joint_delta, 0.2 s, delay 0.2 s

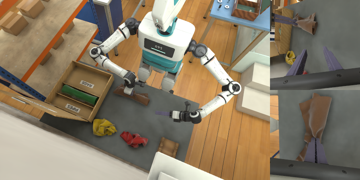R joints 76 29 -82 110 -101 95 -14, 397 -82 851, 1 0 -100, 100 6 1, 2. L joints 48 65 -58 100 -60 59 -138, 450 173 873, 8 -78 -62, -40 54 -74, 54. Torso joints 327. Base. Camera 798 171 1983, -36 -20 -91, -44 90 -2

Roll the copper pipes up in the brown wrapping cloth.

R495499494497495497499540 L550492466549434499732556 B500500500
